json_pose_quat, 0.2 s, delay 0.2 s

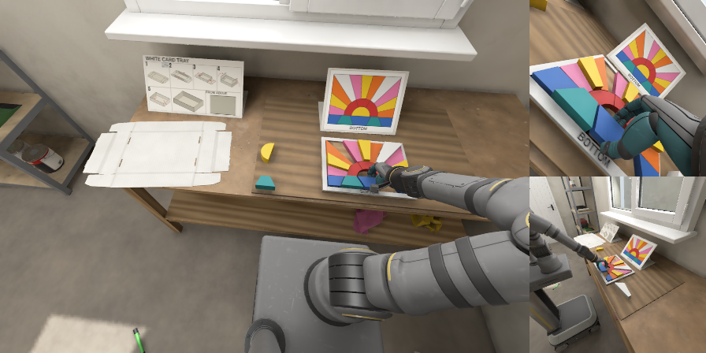R 400 -157 53, 0 1 -100, 100 2 0, 35, tips 12 15 105, 18 62 105, 4 62 105. Base. Camera 6 165 691, 51 5 -86, 10 -100 0
{"arm": {"position": [0.400, -0.157, 0.053], "rotation": [0.002, -0.701, -0.713, -0.002], "gripper": 0.035, "thumb": [0.012, 0.015, 0.105], "index": [0.018, 0.062, 0.105], "middle": [0.004, 0.062, 0.105]}, "base": [0.000, 0.000, 0.000]}

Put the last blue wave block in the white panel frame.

{"arm": {"position": [0.401, -0.156, 0.042], "gripper": 0.020, "thumb": [0.013, 0.027, 0.103], "index": [0.018, 0.054, 0.104], "middle": [0.004, 0.058, 0.104]}}
